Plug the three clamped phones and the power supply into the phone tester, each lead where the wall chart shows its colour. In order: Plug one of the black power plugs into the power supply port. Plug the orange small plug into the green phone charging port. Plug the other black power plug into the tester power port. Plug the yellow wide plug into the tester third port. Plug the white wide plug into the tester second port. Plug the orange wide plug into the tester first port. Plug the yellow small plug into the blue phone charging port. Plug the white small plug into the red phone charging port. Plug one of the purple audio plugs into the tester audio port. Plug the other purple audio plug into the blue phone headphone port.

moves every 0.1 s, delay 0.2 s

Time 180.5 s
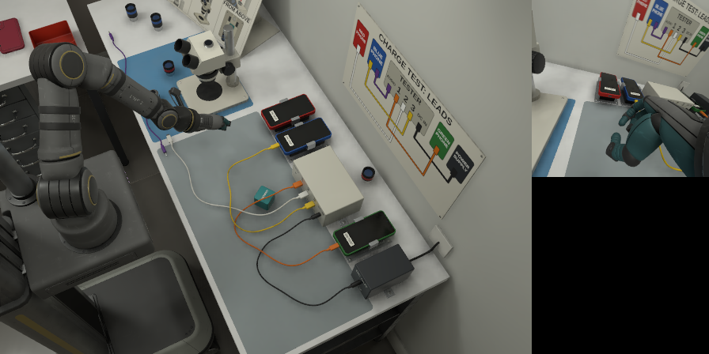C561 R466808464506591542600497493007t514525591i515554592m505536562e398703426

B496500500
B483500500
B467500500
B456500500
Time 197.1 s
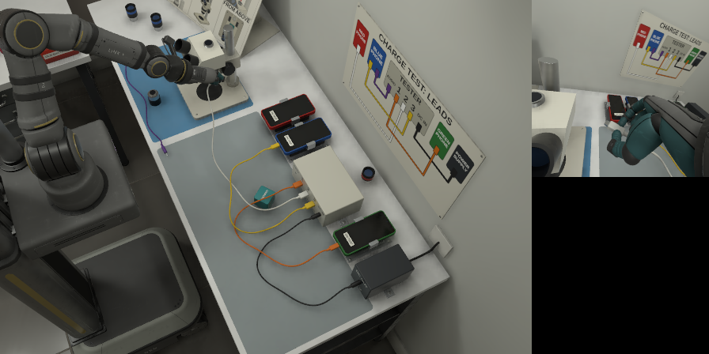C561 R464781483508590543599499485002t515529590i515550592m506538552e380691437

R507514488500515501500
R509517485500519501500
R510520483500521500500
R511521482500522500500
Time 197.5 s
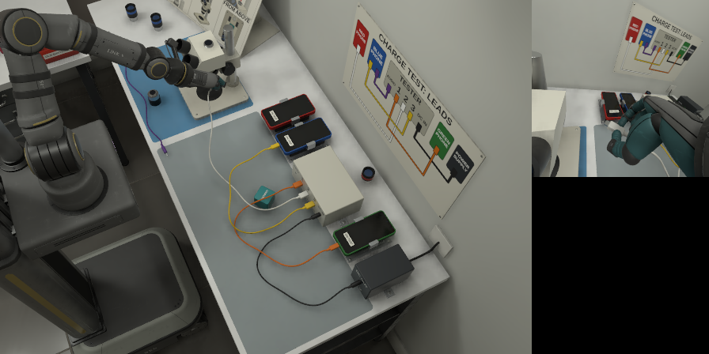C561 R466785480512590542596500472002t515529590i515550592m506538552e376697444

R512521481501523500500
R512522481501524500500
R512522481500524501500
R511522481500524501500
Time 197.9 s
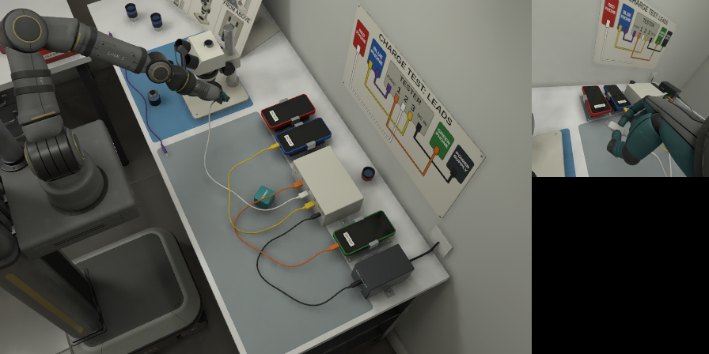C561 R469792474522590538586500449002t515529590i515550592m506538552e371709453

R511522481500524501500
R512523481501524500500
R513523482501523500500
R513524484500523500500
